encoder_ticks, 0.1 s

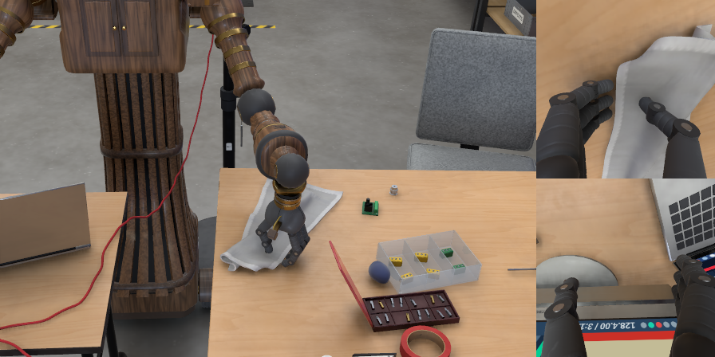R joints 47 22 58 16 -107 -102, 660 -452 115, 0 0 -100, 0 100 0, 126, tips 0 -75 145, 23 74 147, 0 74 147, -23 74 147. L joints 36 18 62 18 -102 53, 625 389 19, -4 -7 -100, -48 -87 8, 35, tips 0 28 145, 23 -25 146, 0 -25 146, -23 -25 146. Torso joints 709. Camera 1901 248 1085, -83 7 -56, 7 100 3
2584,2302,2709,2226,833,886,126,0,-75,145,23,74,147,0,74,147,-23,74,147,2460,2253,2755,2256,886,2656,35,0,28,145,23,-25,146,0,-25,146,-23,-25,146,709

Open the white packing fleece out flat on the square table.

2586,2301,2706,2225,834,885,126,0,-75,145,23,74,147,0,74,147,-23,74,147,2461,2252,2748,2258,890,2655,28,0,24,146,23,-22,147,0,-22,147,-23,-22,147,709
